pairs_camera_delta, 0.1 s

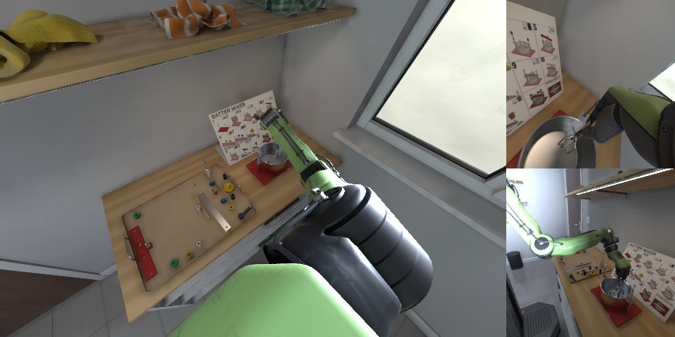R 135 -145 852, 1 57 82, 73 -57 39, 0, tips 15 38 124, 16 57 125, 7 44 67, -10 42 60. Base. Head -41 53. Camera 776, 0 -61 -80

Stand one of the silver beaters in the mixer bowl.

position x=+0 y=+4 z=+6 rotation rx=+0.0 ry=-0.6 rz=-0.8 thumb thumb_x=+0 thumb_y=+4 thumb_z=-1 index index_x=+1 index_y=-4 index_z=-1 middle middle_x=+0 middle_y=-1 middle_z=-1 ring ring_x=+0 ring_y=+0 ring_z=+0 | head pan=+0.1 tilt=+0.0
